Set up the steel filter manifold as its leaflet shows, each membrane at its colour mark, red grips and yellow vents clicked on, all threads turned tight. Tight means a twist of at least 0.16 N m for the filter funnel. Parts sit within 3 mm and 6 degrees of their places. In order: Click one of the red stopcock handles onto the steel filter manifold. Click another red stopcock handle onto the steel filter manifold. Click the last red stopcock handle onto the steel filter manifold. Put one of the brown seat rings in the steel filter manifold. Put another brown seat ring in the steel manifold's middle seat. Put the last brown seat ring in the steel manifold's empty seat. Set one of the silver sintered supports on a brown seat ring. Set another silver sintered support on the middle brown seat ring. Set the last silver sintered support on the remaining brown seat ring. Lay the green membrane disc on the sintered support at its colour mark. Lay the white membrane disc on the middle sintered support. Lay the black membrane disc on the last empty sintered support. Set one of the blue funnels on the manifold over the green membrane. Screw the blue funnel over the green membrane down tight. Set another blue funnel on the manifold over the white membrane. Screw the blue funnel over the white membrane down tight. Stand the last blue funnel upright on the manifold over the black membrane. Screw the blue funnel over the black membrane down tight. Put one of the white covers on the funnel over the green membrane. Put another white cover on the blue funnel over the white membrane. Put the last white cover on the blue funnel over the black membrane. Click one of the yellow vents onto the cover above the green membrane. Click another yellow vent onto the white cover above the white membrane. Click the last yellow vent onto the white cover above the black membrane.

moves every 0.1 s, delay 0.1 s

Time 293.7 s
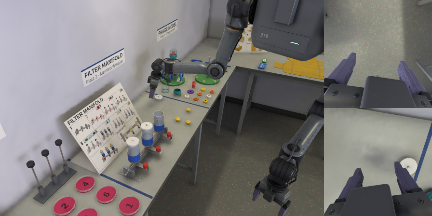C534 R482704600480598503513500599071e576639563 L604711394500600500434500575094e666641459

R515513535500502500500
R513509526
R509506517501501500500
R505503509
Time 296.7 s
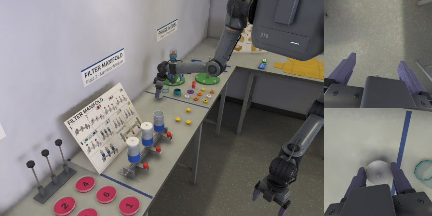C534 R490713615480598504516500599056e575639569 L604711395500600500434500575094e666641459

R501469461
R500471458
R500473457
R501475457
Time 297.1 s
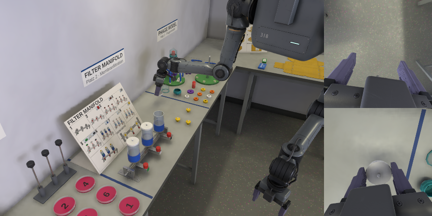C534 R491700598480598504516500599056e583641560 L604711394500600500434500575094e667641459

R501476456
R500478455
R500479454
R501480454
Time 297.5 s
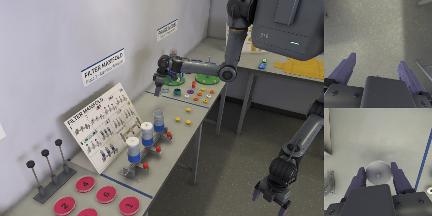C534 R491689578480598504516499599056e590641558 L604711394500600500434500575094e667641459

R500480454
R500482454
R500483452
R501484452
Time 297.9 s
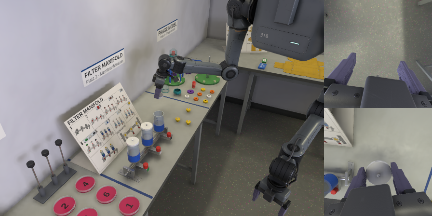C534 R492682560480598504516499599056e592641562 L604711395500600500434500575094e667641459

R501485452
R500487452
R500489451
R500491450
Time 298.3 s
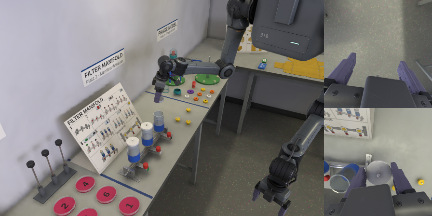C534 R493675539480598504516499599056e587641567 L604711395500600500434500575094e666641459

R500494452
R500498458
R501500465
R501501476
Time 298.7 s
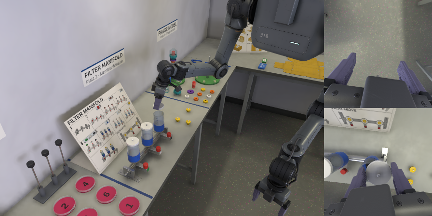C534 R493672516480598504516499599056e577640564 L604711394500600500434500575094e667641459

R500502486
R500502494
hold
hold
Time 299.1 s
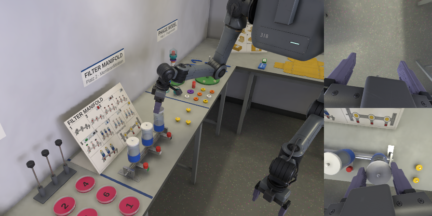C534 R493673510480598504516500599056e574639562 L604711394500600500434500575094e667641459

hold
R500504500
R500508500
R500511500
R500512501
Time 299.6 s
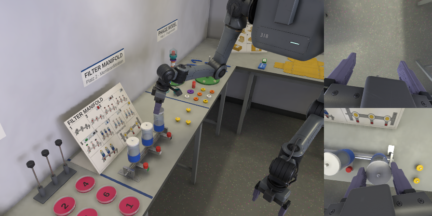C534 R493675510480598504516500599056e575639562 L604711394500600500434500575094e666641459

R500509501
R500505500
hold
hold
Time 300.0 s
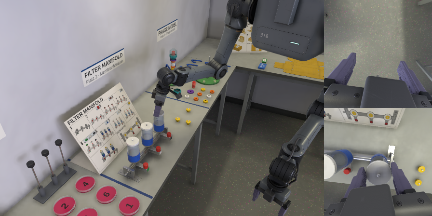C534 R493679510480598503516500599056e575639562 L604711395500600500434500575094e666641459

hold
R500500500500500500515
hold
hold
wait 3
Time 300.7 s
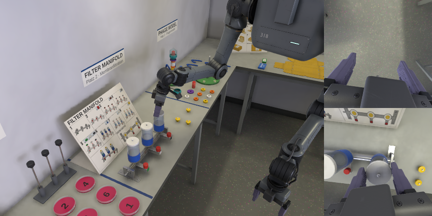C534 R493679510480598503516500599063e575639562 L604711394500600500434500575094e666641459

hold
hold
R500497500
R501492501
R506487509500500500472
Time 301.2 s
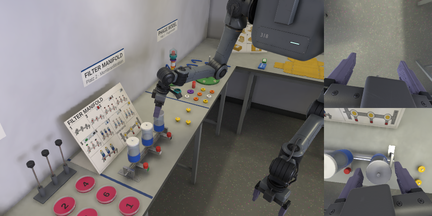C534 R493678510480598503516500599071e575639562 L604711394500600500434500575094e667641459

R516483522
R525489533e532503517
R530504538e542502519
R531516539500503500500
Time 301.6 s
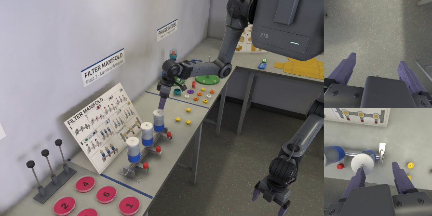C534 R501673521480598503516500599054e583640567 L604711395500600500434500575094e666641459

R529521539500507500500
R528524539501513499500
R528527538501520499500
R528528538502525500500
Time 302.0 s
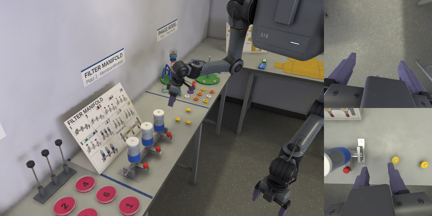C534 R514682539482598507531499595043e601639577 L604711394500600500434500575094e666641459

R528529538502527501500
R527529538502528501500
R528529537502529502500
R528529536503528503500
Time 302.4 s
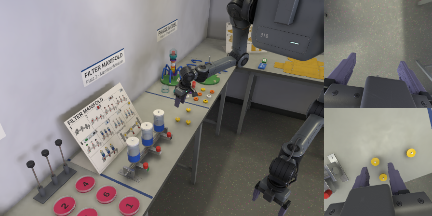C534 R526695556485598516567498574043e612633589 L604711395500600500434500575094e666641459

R528528537503527503500
R525525534503523503500
R522521529502517502500
R517515523502511502500
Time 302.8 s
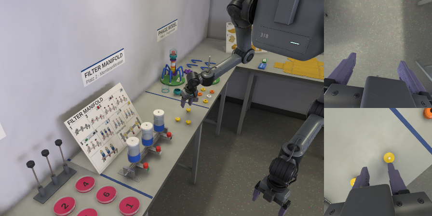C534 R538707572488596525590499544043e620629593 L604711395500600500434500575094e666641459

R511509514501507501500
R505504508
hold
hold
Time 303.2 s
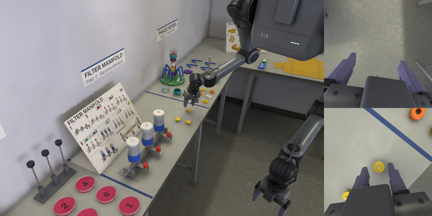C534 R542711577490596527594500535043e626628590 L604711395500600500434500575094e666641459

R500500500
hold
R500504500
R500511500
R500516500500501501500
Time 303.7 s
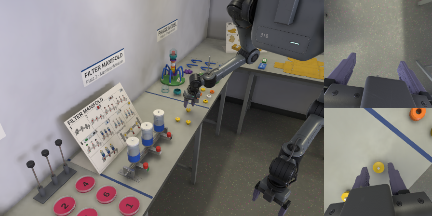C534 R542712578490596527593500536043e626628590 L604711395500600500434500575094e666641459

R500518500
R500516500
R500511500
R500506500
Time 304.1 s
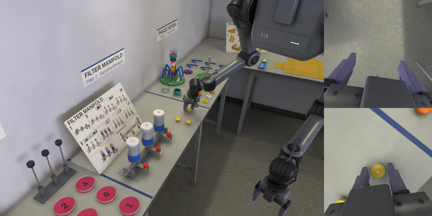C534 R542719578489596528594500535043e625630585 L604711394500600500434500575094e667641459

hold
hold
R500500500500499500475
R500500500
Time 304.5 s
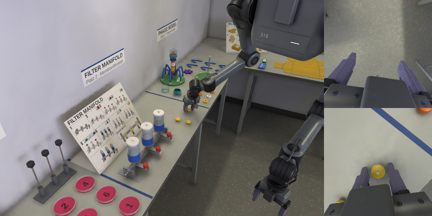C534 R542720577489596528594500535043e625630585 L604711394500600500434500575094e667641459

hold
hold
hold
hold
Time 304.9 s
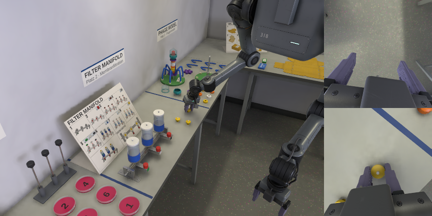C534 R542720578489596527593500536029e625630585 L604711394500600500434500575094e666641459

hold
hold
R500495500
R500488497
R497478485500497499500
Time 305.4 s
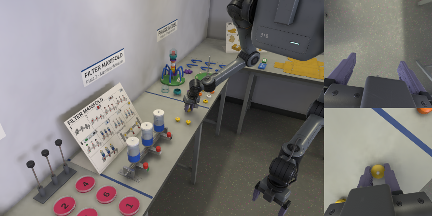C534 R542719577489596527593500536028e626630585 L604711394500600500434500575094e666641459

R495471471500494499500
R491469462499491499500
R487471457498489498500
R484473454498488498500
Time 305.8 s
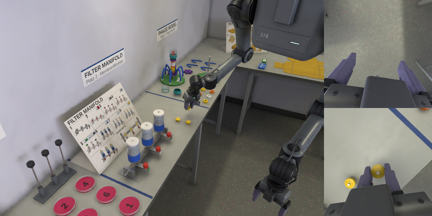C534 R540708566487596526590500543029e617628596 L604711395500600500434500575094e666641459

R482474454499488498500
R480475455499487499500
R477476454498485499500e467509487
R477478453498485499500
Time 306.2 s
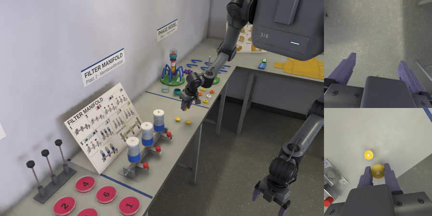C534 R532696546485596522580499560028e595630601 L604711395500600500434500575094e666641459

R477479453498485499500
R475480454499484499500
R474481454499484500500
R473481454499484500500
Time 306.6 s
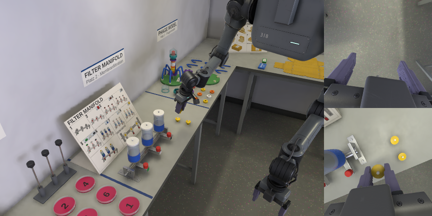C534 R523688528482597516566499575028e582634590 L604711394500600500434500575094e667641459

R473482455499483500500
R472483455499484501500
R471484455499484501500
R470484455499484501500
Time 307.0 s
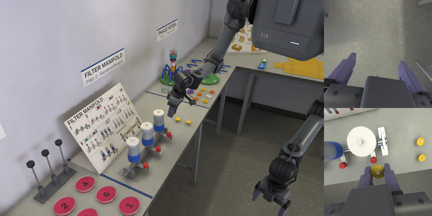C534 R510679505478597510542500591028e572637573 L604711394500600500434500575094e667641459

R470485456500484501500
R468487457500485502500
R467488457500485502500
R466490458500486502500
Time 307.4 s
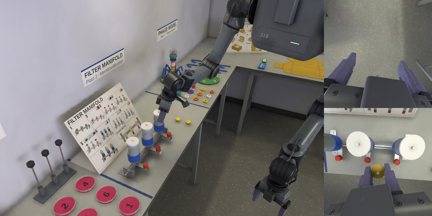C534 R497672485475597504519501598028e563636554 L604711394500600500434500575094e667641459

R464491459500487502500
R462493460500488502500
R462496462500489502500
R465499469499491502500
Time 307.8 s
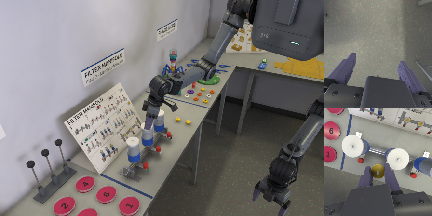C534 R481668466473596500498500600028e553628536 L604711395500600500434500575094e667641459

R471501476499493502500
R480502485500496501500
R487502492500498501500
R494501498
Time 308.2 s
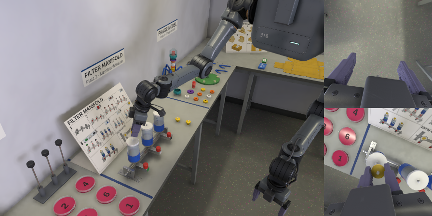C534 R469668455471596496488500599028e546618523 L604711394500600500434500575094e667641459

hold
hold
R499500500
hold
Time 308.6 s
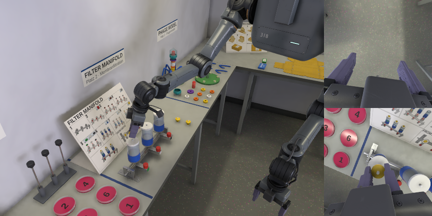C534 R467668454470595496487500599028e545617523 L604711395500600500434500575094e667641459

R500500500
R501501500
R500505500
R499508500
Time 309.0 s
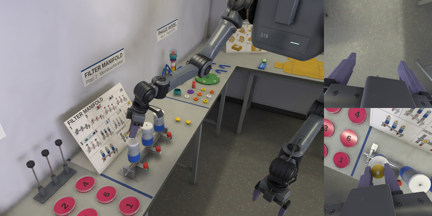C534 R467669454470595496487500599028e545617523 L604711395500600500434500575094e666641459

R499510500
R500510500
R500508500
R500505500
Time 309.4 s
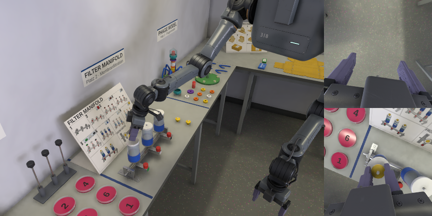C534 R467673454470595496487500599028e545617522 L604711394500600500434500575094e666641459

hold
hold
hold
R500505500
R500510500
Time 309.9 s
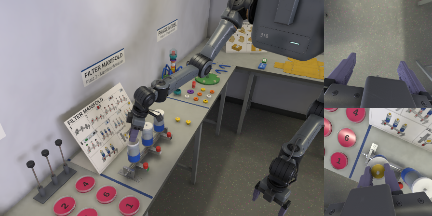C534 R467674454470595496487500599028e545617522 L604711394500600500434500575094e666641459

R501512500
R501516501
R501518501
R501519501
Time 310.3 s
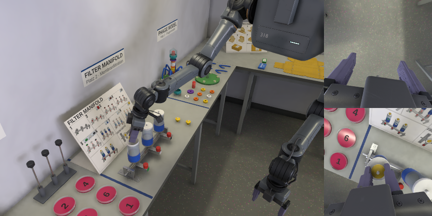C534 R467675454470595496487500599028e545617522 L604711395500600500434500575094e666641459

hold
hold
R501512501
R501506501
R501501501
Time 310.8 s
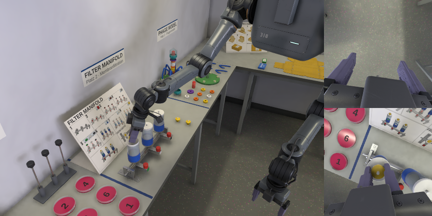C534 R467675454470595496487500599028e545617522 L604711395500600500434500575094e666641459

R501496501
hold
R500497500
hold
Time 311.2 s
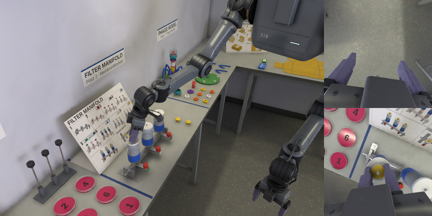C534 R467674454470595496487500599028e545617522 L604711394500600500434500575094e667641459

hold
hold
R500503500
R500505500500500500515
R500504500
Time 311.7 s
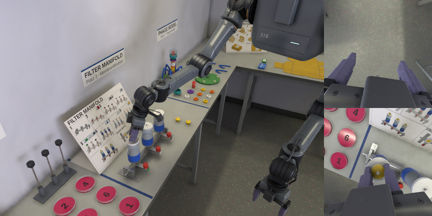C534 R467674454470595496487500599028e545617522 L604711394500600500434500575094e667641459

hold
hold
hold
hold
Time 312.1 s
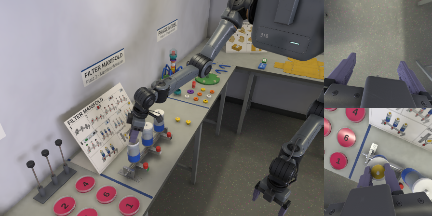C534 R467675454470595496487500599036e545617522 L604711394500600500434500575094e667641459

R500499500
R500495500
R502490501
R513486505
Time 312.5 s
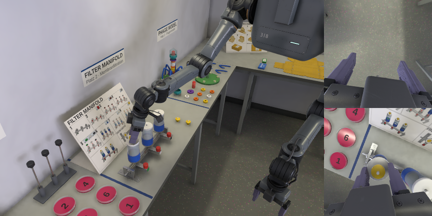C534 R467674454470595496487500599043e546617522 L604711394500600500434500575094e666641459

R526485512
R537494521
R542505528
R543513532
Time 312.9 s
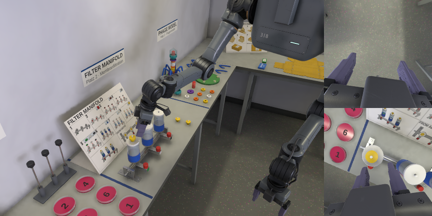C534 R475669458470595496487500599043e552625531 L604711394500600500434500575094e666641459

R541516534
R538518535
R536520536
R535521536
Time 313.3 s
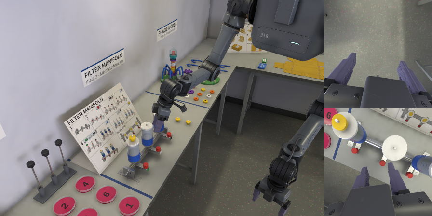C534 R495675474470595496487500599043e564636549 L604711394500600500434500575094e666641459

R535521536
R533522537
R532522538
R530522539
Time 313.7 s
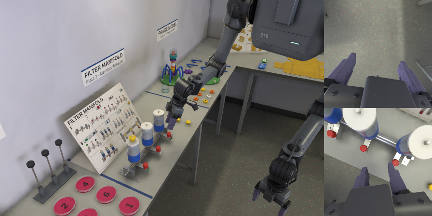C534 R510684491470595496487500599043e577639568 L604711394500600500434500575094e666641459

R530523539
R529523540
R527523540e531489535
R525522541e531486533
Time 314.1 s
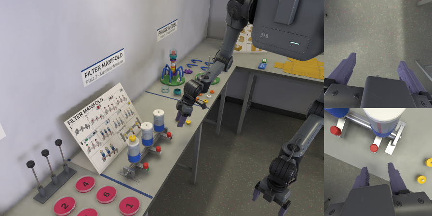C534 R523694509470595496487500599043e590637585 L604711394500600500434500575094e666641459

R524522543e533484529
R523522544e534484525
R520521543e533483521
R515517539e528485516
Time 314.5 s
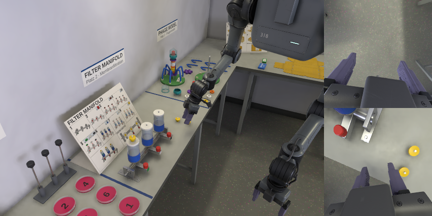C534 R534704528470595496487500599043e605630599 L604711395500600500434500575094e666641459

R510513533e521487511
R506508524e513491507
R503505514
R501502506
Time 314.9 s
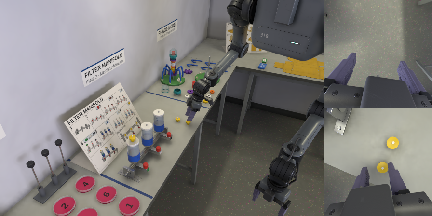C534 R538710542470595496487500599043e615624604 L604711395500600500434500575094e666641459

hold
R500500500
hold
R500501500
R500507500
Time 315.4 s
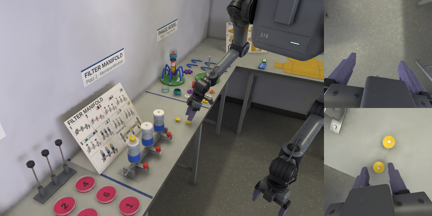C534 R539711544470595496487500599043e615624605 L604711395500600500434500575094e666641459

R500514500
R500518500
R500518500
R500514500
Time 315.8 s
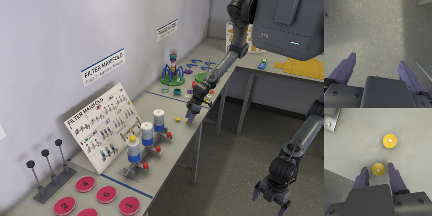C534 R539717544470595496487500599043e614625603 L604711394500600500434500575094e667641459

R500508500
R500503500
hold
R500500500500499499475
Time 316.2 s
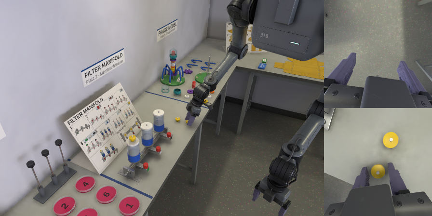C534 R539720544470595496487500599043e613626602 L604711394500600500434500575094e667641459

hold
R500500500500500500500
hold
hold
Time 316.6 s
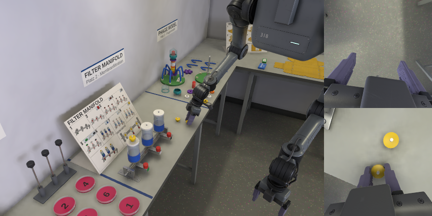C534 R539720544471596496486500599029e613626602 L604711394500600500434500575094e666641459

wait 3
R500495500
R500488498
R498477488
R495468477
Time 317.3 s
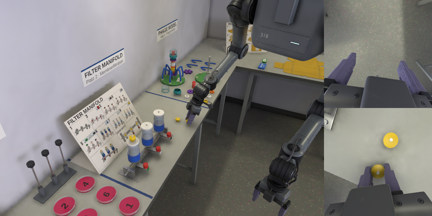C534 R539718544471596496486500599028e614626603 L604711395500600500434500575094e666641459

R490464468
R486464464
R481466463
R478468463
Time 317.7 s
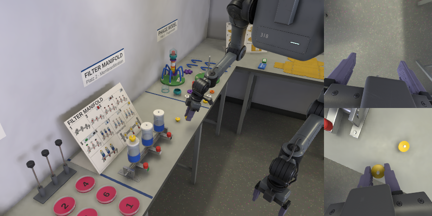C534 R535702531471596496486500599028e609629600 L604711395500600500434500575094e667641459

R475470463
R474472463
R472473464
R470474465
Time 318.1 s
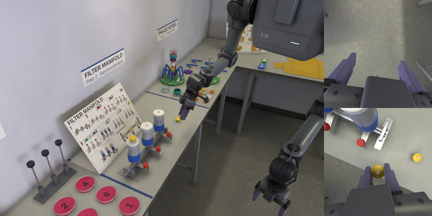C534 R525689514471596496486500599028e595635589 L604711395500600500434500575094e667641459

R467476465
R465477466
R463479468
R461480470
